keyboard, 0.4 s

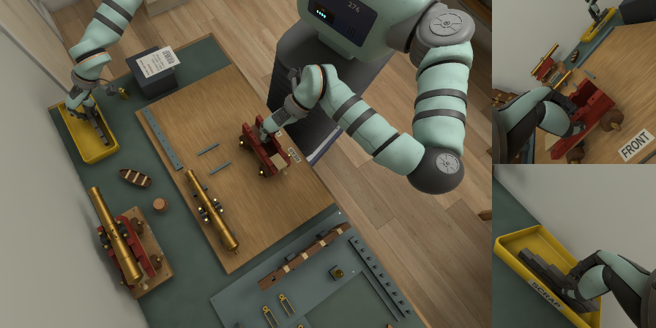R -439 728 395, -1 100 -5, -84 -4 -53, 8, tips 13 28 105, 18 48 106, 3 49 105. L 92 676 317, 0 100 -1, 84 0 55, 8, tips 13 -28 104, 18 -49 105, 4 -49 105. Base. Camera 770, 4 95 32, 100 -4 0

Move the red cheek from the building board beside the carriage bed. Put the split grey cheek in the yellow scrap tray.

R> z6 thumb 0 -6 1 index 0 5 1 middle 0 5 0 L> f1 w1 z6 thumb 0 6 1 index 0 -5 1 middle 0 -5 1
